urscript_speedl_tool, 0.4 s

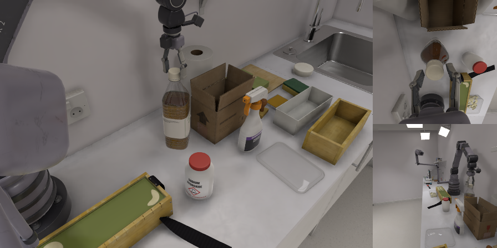R -38 402 689, 1 100 1, 81 0 -59, 47. Camera 678, -1 66 76, 100 1 0

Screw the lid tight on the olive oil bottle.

speedl(in_tool([0.000, 0.000, -0.002, 0.00, 0.03, 0.00]), a=5)
rq_move(91)
